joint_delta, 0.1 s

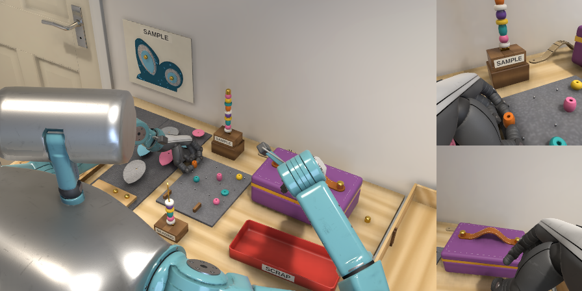R joints 65 58 -33 131 57 -87 86, 513 -216 221, 17 47 -87, 94 -34 0, 13, tips 15 27 124, 16 67 126, 6 44 74. L joints 54 26 -37 73 57 -51 30, 663 140 6, -1 -58 -82, -100 2 0, 5, tips 17 -32 107, 18 -61 108, 7 -44 75. Torso joints 227. Base. Camera -341 -551 1026, 68 41 -61, 52 -85 0

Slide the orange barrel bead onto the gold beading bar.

R500500500500500500500501t500500500i500500500m500500500 L500500500500500500500497t500500499i500503500m500500500 B500500500
